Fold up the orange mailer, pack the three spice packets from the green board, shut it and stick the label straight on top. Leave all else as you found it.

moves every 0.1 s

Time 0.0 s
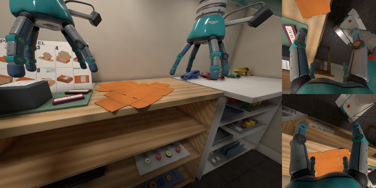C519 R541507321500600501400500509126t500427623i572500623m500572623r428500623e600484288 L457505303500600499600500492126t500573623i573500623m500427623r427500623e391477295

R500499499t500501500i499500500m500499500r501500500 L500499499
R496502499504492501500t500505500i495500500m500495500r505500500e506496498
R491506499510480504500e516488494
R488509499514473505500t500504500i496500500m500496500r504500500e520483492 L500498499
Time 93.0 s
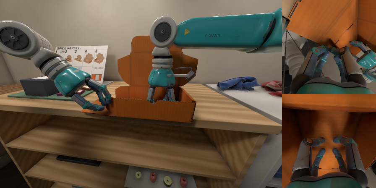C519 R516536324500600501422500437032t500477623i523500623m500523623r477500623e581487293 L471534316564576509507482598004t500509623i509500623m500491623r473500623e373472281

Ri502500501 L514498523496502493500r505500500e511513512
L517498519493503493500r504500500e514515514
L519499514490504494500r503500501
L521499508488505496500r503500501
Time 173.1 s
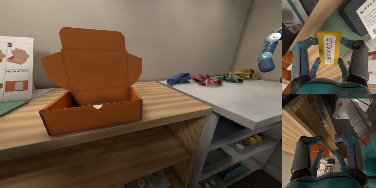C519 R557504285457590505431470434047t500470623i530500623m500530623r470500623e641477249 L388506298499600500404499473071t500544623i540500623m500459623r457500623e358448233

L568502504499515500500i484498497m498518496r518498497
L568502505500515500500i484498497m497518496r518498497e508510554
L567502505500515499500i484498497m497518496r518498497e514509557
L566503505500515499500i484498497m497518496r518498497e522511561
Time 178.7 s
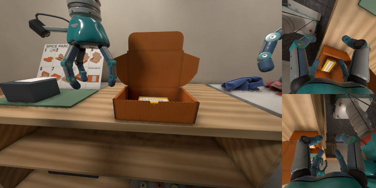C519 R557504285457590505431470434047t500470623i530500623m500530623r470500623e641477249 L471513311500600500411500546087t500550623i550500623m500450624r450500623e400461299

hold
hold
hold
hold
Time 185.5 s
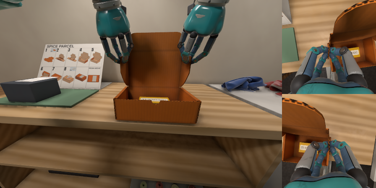C519 R536499329502587549567535435003t500492623i508500622m500509622r492500621e603473287 L486501333507587549579465551004t500508621i508500621m500491622r493500621e412469304

R491498500500524500500i486498491r509498495e479465507 L509499499500476500500t500492495i489501494r511501493e526474502
R501498499500497500500t500512493i486498491r509498495e507474494 L499499500500502500500e495485498
R510498499500472501500i486498491r509498495e534489483 L490499501500528500500e465500492
R515498499500459501500i486498491r509498495 L485498502500541500500e451508487
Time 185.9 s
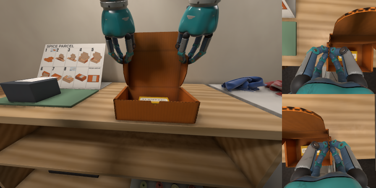C519 R536499329502587549567535435003t500492623i508500622m500509622r492500621e605463285 L486501333507587549579465551004t500508621i508500621m500491622r493500621e411463303

R516498501500455501500i486498491r509498495 L485499505500545500500e454513485
R515498504500456501500i486498491r509498495 L486498507500544500500e462512485
R513498506500460501500i486498491r509498495 L488498508500540500500
R508498504501475500500i486498492r509498496 L493498505501525500500
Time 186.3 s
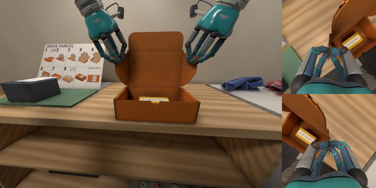C519 R541499331472587540593536488003t500492623i508500622m500509622r492500621e620467276 L481501335535587534593465494003t500508621i508500621m500491622r493500621e394468297

Ri486498492r509498496
R501498498500499500500i486498492r509498495 Lt500494496i492501495m500510494r509501494
Ri486498492r509498495 L500498499500500500500t500495498i494501497m500508496r507501496
Ri486498492r509498495 Li494501497r507501496
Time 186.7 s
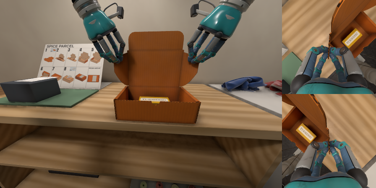C519 R542499331468587538593536496003t500492623i508500622m500509622r492500621e621468275 L480501336538587532592465486004t500508621i509500621m500491622r493500621e393469296

Ri486498491r509498495 Lt500495497i494501497r507501496
Ri486498491r509498495 Li494501497r507501496
Ri486498491r509498495
Ri486497492r509498495
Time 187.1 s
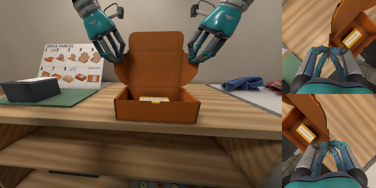C519 R542499331468587538593536496003t500492623i508500622m500509622r492500621e621468275 L480501336538587532592465486004t500508621i509500622m500491622r492500621e393469296

Ri486497492r509498495 L499499498
Ri486497492m500486492r508497495
Ri486497491r508497495
Ri486497491r508497495
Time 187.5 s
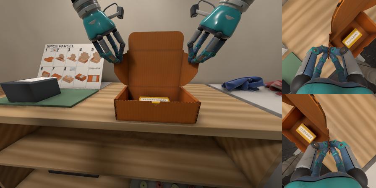C519 R542499331469587538593536496003t500492623i508500622m500509622r492500621e621468275 L480501336538587532592465486004t500508621i509500622m500491622r492500621e393469296

Ri486497491r508497495
R500498500500496500500t500515491i483497489m500483489r511497493 Lt500497499i497501499m500504498r504501498
R502498502500490500500i482497489m500482489r512497493 Lt500499500i499500500m500501500r501500500
R503498504499485500500t500515490i482497488m500482488r513497493 L499494498499501500500t500502500i501500500m500499500r498500500
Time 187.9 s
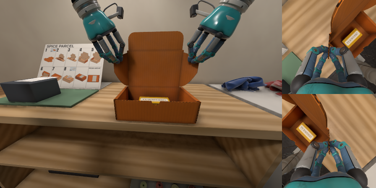C519 R542499332466587536593536502002t500493623i508500622m500508622r492500621e621469275 L480501336538587532592465486005t500509622i509500622m500490622r492500622e393469296

R503498504499484501500i482497488r512497492 L497486495498504500500t500503500i503500500m500497500r497500500
R503498503499484501500i482497489m500482489r512497493 L493479493499504500500t500504499i504500499m500496499r496500499
R503498503500484500500i482497489r512497493 L490474491t500508500i509500500m500491500r491500500
R502498503500487500500i482497488r512497493 L493474493496498495500t500514501i514500501m500486501r485500501
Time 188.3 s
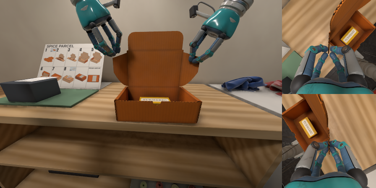C519 R544498333458587526590536525002t500493623i508500622m500508622r492500621e621471275 L477493333539587529592464483015t500514622i514500622m500486622r487500621e391465295

Ri482497488r512497493 L499476499488491487500
Ri482497488m500483489r512497493 L504479504482486482500i508500501r491500501
Ri483497488r512497493 L507480506480485481500
Ri483497488r511497493 L509481506479487482500t500501500i502500500
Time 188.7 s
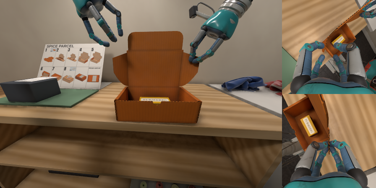C519 R544499334457587523588536529002t500493623i508500622m500508622r492500621e620471275 L479484334555582518582443509038t500526623i525500623m500474623r475500623e390466294

Ri483497489r511497494 L510483507478487482500
Ri482497488r512497493 L511485509477487483500
Rt500515490i482497488r512497493 L512486510476488485500
Ri482497488r512497493 L514489510475490486500
